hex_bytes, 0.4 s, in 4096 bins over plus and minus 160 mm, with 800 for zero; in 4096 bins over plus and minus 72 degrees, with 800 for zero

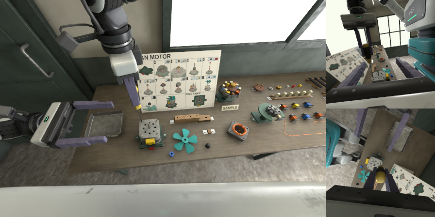R -95 291 255, 0 100 0, -35 1 94, 28. L -179 315 183, 99 5 10, 10 0 -100, 112. Base. Head -1 54. Camera 1353, 0 81 59, 100 0 0

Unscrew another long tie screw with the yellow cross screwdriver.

80B8048687F97FE7DCFFF8008008008008008001F2800800800800800
